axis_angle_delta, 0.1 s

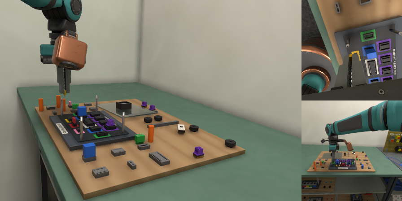R 341 468 112, 0 1 -100, 95 31 0, 4. Camera 411 -262 256, 24 94 -23, 97 -23 5

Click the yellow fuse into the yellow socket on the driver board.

position: 1.3 -2.7 -3.2; rotation: -0.77 -0.63 -0.03 0.3; gripper: 0.0
